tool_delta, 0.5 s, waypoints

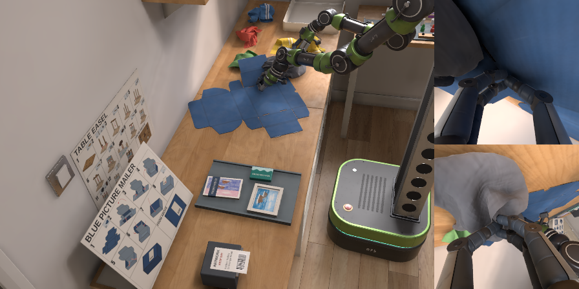R 280 1129 1762, -58 70 -42, 33 -27 -90, 0, tips 0 -19 142, 12 -7 143, -12 -12 140. L 96 1202 1644, -42 72 55, -34 44 -83, 0, tips 0 5 143, 12 -7 143, -12 -4 147. Base. Camera 1221, -7 70 72, 100 10 0

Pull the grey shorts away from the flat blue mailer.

R500497503500500500501t500508497i500490493m500495497 L515513511497502501500t500498499i500506502m500502499 B500500500
